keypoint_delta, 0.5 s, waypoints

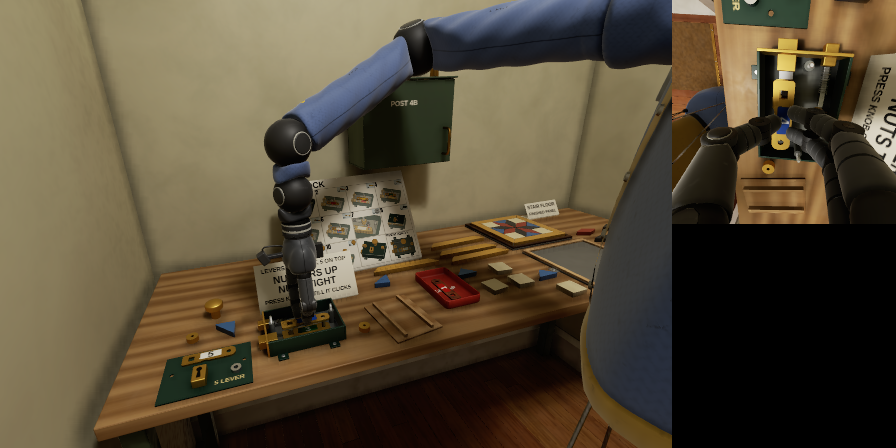R -88 420 619, 1 100 -5, -29 5 96, 6, tips 0 -15 175, 15 14 177, -15 14 177. Base. Camera 484, -2 34 94, 100 5 0

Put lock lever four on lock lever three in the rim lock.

R499509499500500507504500495t500535478i500472485m500472485 B500499500
